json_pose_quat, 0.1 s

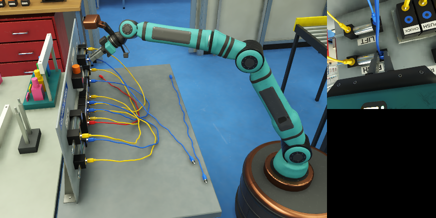R 1099 -23 1093, 79 22 -58, -27 96 0, 14. Camera 617 1256 1803, 9 -79 -61, -99 -11 0
{"arm": {"position": [1.099, -0.023, 1.093], "rotation": [0.455, -0.120, 0.880, 0.062], "gripper": 0.014}}

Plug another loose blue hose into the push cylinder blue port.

{"arm": {"position": [1.110, -0.020, 1.093], "rotation": [0.464, -0.119, 0.875, 0.062], "gripper": 0.000}}
